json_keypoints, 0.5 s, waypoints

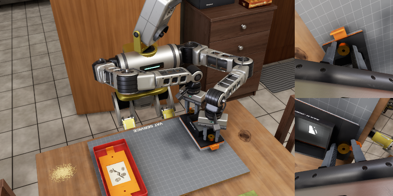R 311 120 57, 0 0 -100, -82 -58 0, 36. L 491 124 58, 0 0 -100, -54 -84 0, 36. Base. Camera 1303 -369 968, -77 22 -60, 31 95 -5
{"right": {"points": [310.5, 119.8, 177.3, 333.5, 136.0, 57.4, 287.9, 103.9, 57.3]}, "left": {"points": [490.8, 123.9, 178.0, 475.4, 100.8, 57.9, 506.0, 148.1, 58.1]}, "base": [0.0, 0.0, 0.000]}

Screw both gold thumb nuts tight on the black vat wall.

{"right": {"points": [310.8, 119.9, 177.9, 307.1, 148.0, 58.0, 314.5, 92.7, 57.8]}, "left": {"points": [491.0, 124.3, 178.3, 504.3, 100.0, 58.2, 476.6, 149.1, 58.4]}, "base": [-0.1, 0.0, 0.000]}
